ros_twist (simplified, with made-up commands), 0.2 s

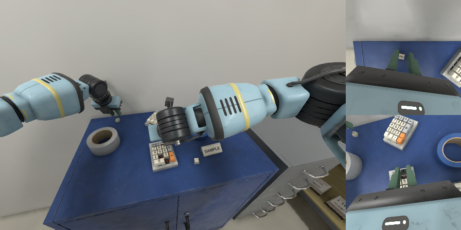R 539 -10 78, 62 11 -78, 16 -99 -1, 17. L 736 224 47, 41 -5 -91, -12 -99 0, 25. Base. Camera 193 -9 439, 78 -8 -61, -11 -99 0

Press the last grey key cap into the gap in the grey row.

right_twist: {linear: {x: -0.021, y: 0.019, z: -0.041}, angular: {x: 0.00, y: 0.00, z: 0.00}}
right_gripper: {position: 0.015}
left_twist: {linear: {x: 0.000, y: 0.000, z: 0.000}, angular: {x: 0.00, y: 0.00, z: 0.00}}
left_gripper: {position: 0.025}
cmd_vel: {linear: {x: 0.000, y: 0.000}, angular: {z: 0.00}}
